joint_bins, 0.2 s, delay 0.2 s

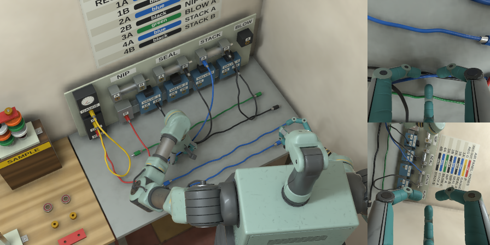R joints -14 30 -17 133 55 -22 -1, 404 -92 271, 75 67 0, 20 -22 95, 29, tips 0 -23 132, 20 11 133, -20 11 133. L joints 25 29 -33 89 77 -118 42, 461 261 17, 0 0 -100, -89 45 0, 35, tips 0 25 132, 22 -13 132, -22 -13 132. Torso joints 509. Base. Camera -430 302 1761, 51 -4 -86, -8 -100 -1

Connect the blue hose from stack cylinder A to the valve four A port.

128 128 128 128 128 128 128 53 128 128 128 128 128 128 128 128 128 128 128 128 128 127 129 127 63 128 128 128 128 128 128 128 128 128 128 128 128 128
